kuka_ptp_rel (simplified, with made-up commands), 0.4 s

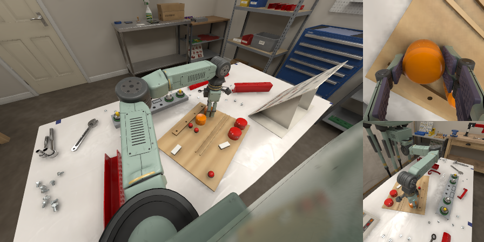R joints 4 102 90 88 78 91 27, 595 -423 35, 0 0 -100, -87 49 0, 55. Torso joints 577. Base. Head -29 48. Camera 225 -38 505, 59 -32 -74, -48 -88 0

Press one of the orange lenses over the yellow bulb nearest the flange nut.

PTP_REL {A1 0.41, A2 3.32, A3 -2.42, A4 -3.09, A5 -2.87, A6 3.66, A7 0.42}
GRIP(46.0)
